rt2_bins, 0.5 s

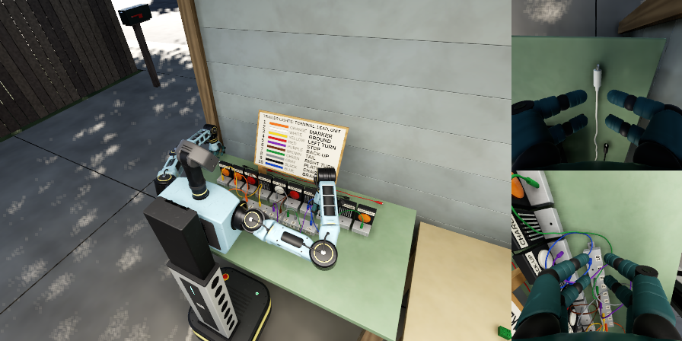R 327 -421 195, 0 0 -100, -98 18 0, 19, tips 19 -18 131, 19 18 131, -19 18 131, -19 -18 131. L 610 380 42, 0 -7 -100, 100 0 0, 22, tips 19 19 109, 19 -19 109, -19 -19 109, -19 19 109. Base. Camera -457 -612 1154, 63 41 -66, 48 -87 -9

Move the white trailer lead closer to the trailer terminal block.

0 128 128 128 128 128 128 212 128 128 128 128 128 128 128 128 128 128 128 128 128 127 99 128 128 128 205 128 128 128 128 128 128 128 128 128 128 128 128 128 128 128
